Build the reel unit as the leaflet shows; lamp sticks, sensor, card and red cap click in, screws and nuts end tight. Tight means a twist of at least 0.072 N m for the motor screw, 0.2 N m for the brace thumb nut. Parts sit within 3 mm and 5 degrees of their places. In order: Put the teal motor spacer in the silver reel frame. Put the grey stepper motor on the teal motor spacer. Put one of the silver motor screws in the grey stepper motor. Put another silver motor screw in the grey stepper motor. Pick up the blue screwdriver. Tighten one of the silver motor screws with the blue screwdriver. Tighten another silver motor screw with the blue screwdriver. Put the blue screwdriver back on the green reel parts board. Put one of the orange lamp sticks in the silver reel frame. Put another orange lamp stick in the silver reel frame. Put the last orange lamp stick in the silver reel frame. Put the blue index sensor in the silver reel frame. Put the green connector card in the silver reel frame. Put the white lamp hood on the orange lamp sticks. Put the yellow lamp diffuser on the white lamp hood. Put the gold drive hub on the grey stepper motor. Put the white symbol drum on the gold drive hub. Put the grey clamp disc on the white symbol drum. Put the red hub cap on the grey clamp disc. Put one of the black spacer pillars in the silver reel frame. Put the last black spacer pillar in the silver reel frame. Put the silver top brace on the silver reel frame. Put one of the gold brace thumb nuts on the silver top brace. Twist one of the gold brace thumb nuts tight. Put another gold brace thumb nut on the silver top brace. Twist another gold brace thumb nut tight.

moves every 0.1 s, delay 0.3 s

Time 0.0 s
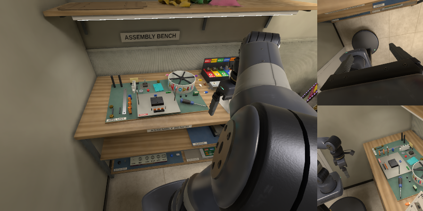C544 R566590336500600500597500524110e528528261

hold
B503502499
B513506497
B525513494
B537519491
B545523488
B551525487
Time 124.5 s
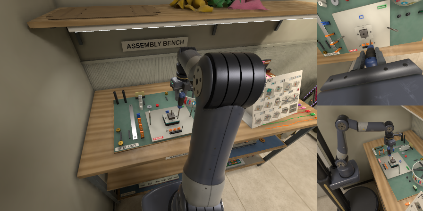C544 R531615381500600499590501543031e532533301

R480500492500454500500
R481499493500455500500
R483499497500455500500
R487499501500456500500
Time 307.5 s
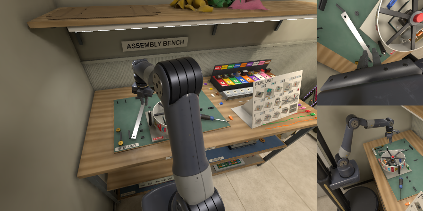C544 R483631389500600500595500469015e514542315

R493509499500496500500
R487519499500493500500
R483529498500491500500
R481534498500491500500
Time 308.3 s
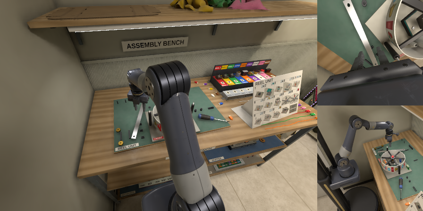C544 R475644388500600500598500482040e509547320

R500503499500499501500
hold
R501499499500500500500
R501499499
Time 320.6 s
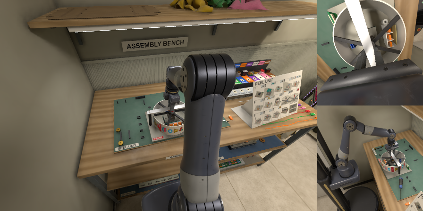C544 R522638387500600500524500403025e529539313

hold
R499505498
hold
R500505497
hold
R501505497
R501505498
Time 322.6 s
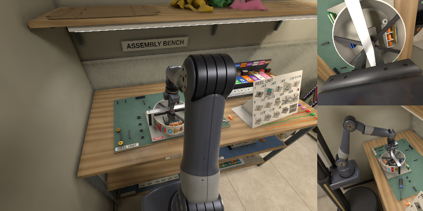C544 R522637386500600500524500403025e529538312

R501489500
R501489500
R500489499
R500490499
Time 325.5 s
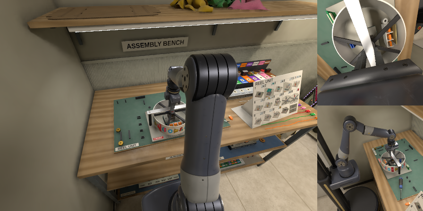C544 R522638386496600500524501403025e529538313

R503504500
hold
R502504501
hold
R501504501
R500504500
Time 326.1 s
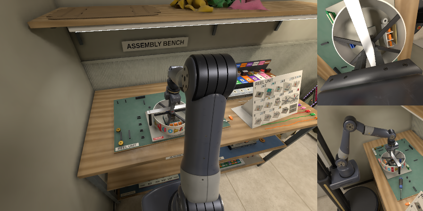C544 R522638387496600499524500403025e530539313

hold
R500504499
R500504498
hold
R501504497
R502504497
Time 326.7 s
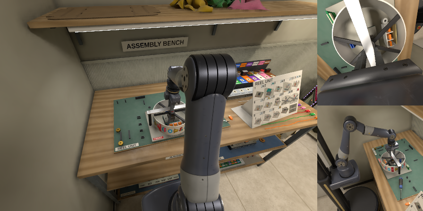C544 R522638387496600499524500403025e529539313

hold
R503504498
hold
R503504499
R503504500
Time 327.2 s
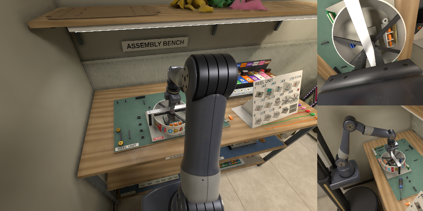C544 R522638386496600500524501403025e530538313

R502504500
hold
R501504499
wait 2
R503504499
R505504500
R504504501
R503504502
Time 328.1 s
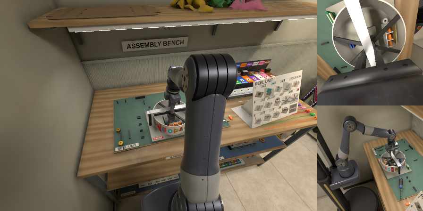C544 R522638386496600499524500403025e529539313

R502504502
R501504502
R500504501
R499504500
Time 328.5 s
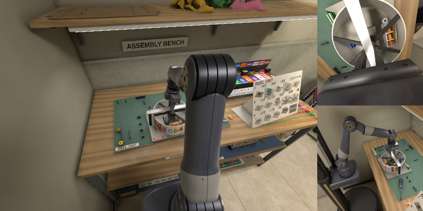C544 R522638387496600499524500403025e530539314

R499504499
R499504498
R500504497
R501504496
R502504496
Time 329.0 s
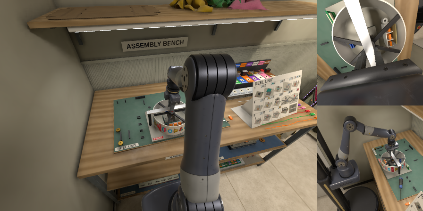C544 R522638386496600499524500403025e529539313

R503504497
R504504497
R504504498
R504504499
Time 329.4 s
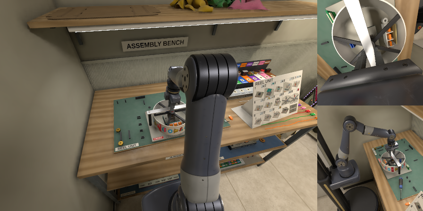C544 R522638386496600500524501403025e530538312

R504504500
R503504500
R501504499
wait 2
R503504499
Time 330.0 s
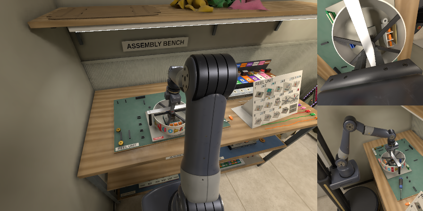C544 R522638386496600499524500403025e530539313

R504504500
R503504500
R503504501
R502504501
R501504501
R500504500
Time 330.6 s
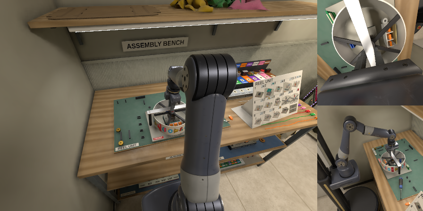C544 R522638387496600499524500403025e530539313

hold
R500504499
R500504498
hold
R501504497
R502504497
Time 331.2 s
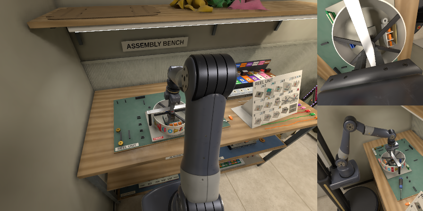C544 R522638386496600499524500403025e529539313

hold
R503504498
hold
R503504499
R503504500
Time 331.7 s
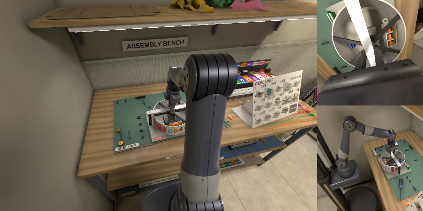C544 R522638386496600500524501403025e530538313

R502504500
R501504499
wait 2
R502500499
R502495499
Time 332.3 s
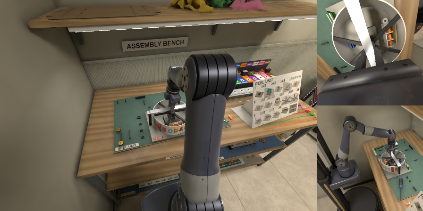C544 R522638386496600499524500403025e529539313

R502491499
R502488499
R501488499
R500488500
R500489500
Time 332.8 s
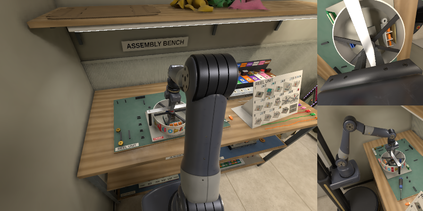C544 R522636386496600499524500403025e530538312

R500489499
R501489499
R501490499
R501494499
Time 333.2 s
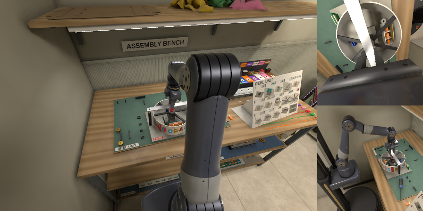C544 R522631386497600499523500403025e530537310

hold
R500499500
hold
R500500499
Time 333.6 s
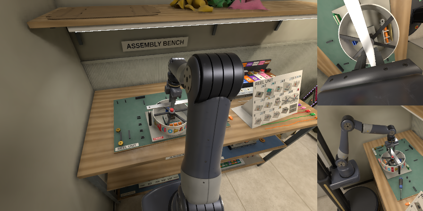C544 R522628386497600499523500403025e530537309

R500503499
R499506499500500501500
R498508499
R499509499500500501500
R499508499500500501500
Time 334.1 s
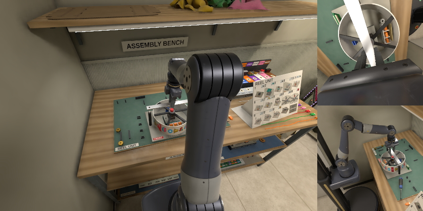C544 R522629386496600499523500403025e530537309

R500507499500500501500
R500506499
R500505499
hold
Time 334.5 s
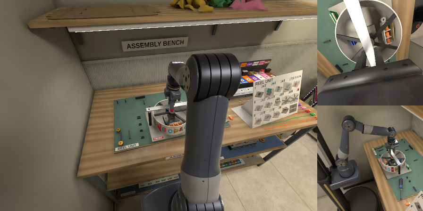C544 R521633386495600499523500403025e530537311

hold
hold
R500503499
R500507500
R500507500
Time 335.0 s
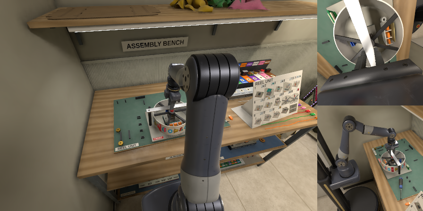C544 R521634386495600499523500403025e530538312

R500506499500500501500
R500507499
R500509499
hold
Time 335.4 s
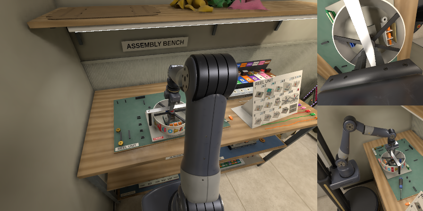C544 R521636386495600499523500403025e529538313

hold
R500505499
R500500499
R500496499
R500492499
R500488499
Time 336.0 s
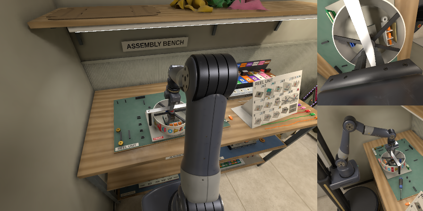C544 R521636387494600499523501403025e530538313

R500488499
R500488499
R500488499
R501489500
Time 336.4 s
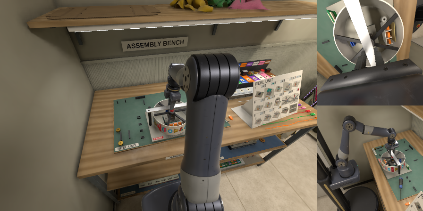C544 R521634386494600499523500403025e530538311

R501490500
R501494499
R501497499
hold
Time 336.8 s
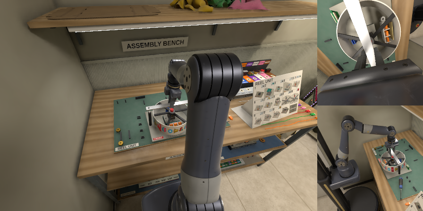C544 R521629386494600499523500403025e530537310

hold
R500503499
R501507499500500501500
R501508500
R502508499
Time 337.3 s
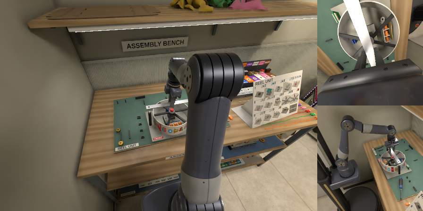C544 R521628386494600499523500403025e530537309

R501508499500499501500
R501507499
R501506499
R500505499
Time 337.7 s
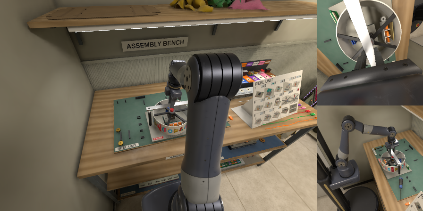C544 R522631386493600498523500403025e530537310

hold
hold
hold
R501503500
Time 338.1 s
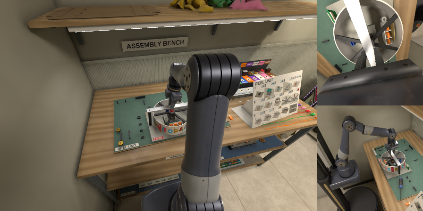C544 R522634386492600498524500403025e530538312

R501507500
R501507499
R500505499
R500505499
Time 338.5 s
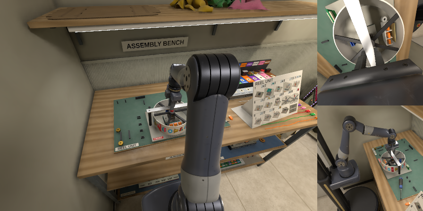C544 R522636386492600498524500403025e530538312

R500505499
R501504499
hold
hold
